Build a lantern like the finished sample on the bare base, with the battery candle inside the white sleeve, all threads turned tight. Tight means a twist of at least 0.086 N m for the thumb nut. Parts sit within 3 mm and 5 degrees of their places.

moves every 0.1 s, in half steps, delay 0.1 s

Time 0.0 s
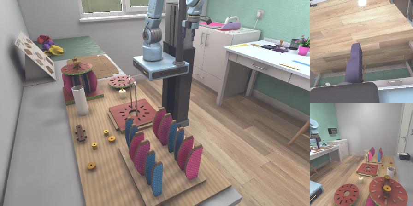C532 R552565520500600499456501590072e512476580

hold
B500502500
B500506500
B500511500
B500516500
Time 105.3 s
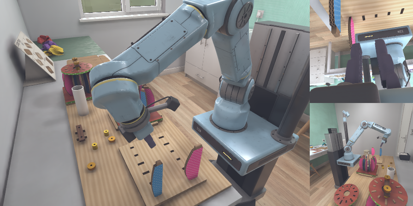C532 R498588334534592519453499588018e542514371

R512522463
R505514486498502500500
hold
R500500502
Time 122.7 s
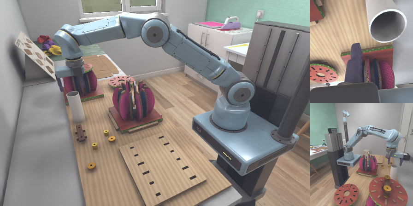C532 R419592431499600501410500456068e500533423

hold
hold
hold
R500506500
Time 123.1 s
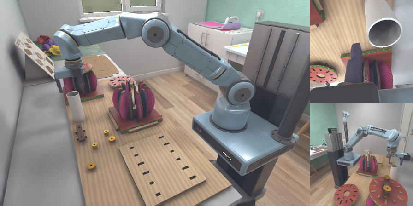C532 R419592430499600501410500456068e500533423

R498516500
R498530498
R498542498
R500534498
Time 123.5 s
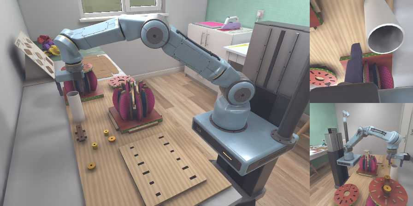C532 R419598429499600501410500456068e499534423

R498520500
R494510498
R490504495500500500478
R492500495
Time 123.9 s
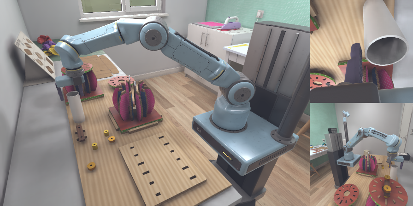C532 R418601429499600501410500456068e498536422

hold
hold
hold
hold
R500500500500500500496
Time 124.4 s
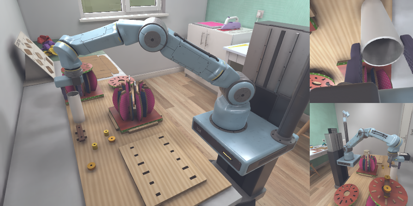C532 R417601429499600501410500456049e498537422

R500492500
R500480500
R506452500
R516426503
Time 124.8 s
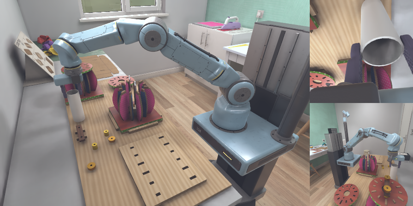C532 R418596429499600501410500456049e499535422

R546408505
R578404509
R602400510
R611400513
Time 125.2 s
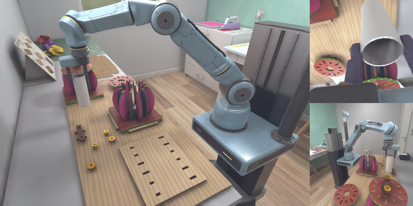C532 R433575430499600501410499456049e515516423

R615402513
R615404513
R617416514
R619434514
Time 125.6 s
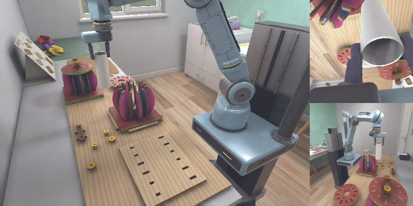C532 R459555433498600501410499456049e540499424

R609462513
R596484510
R566496508
R534500504
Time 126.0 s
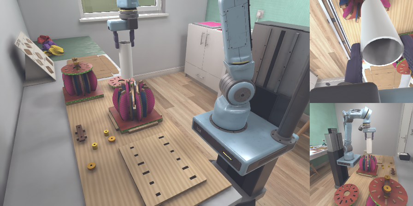C532 R479549436499600501410499456049e560492425

R510502501
hold
R500500500
hold
hold
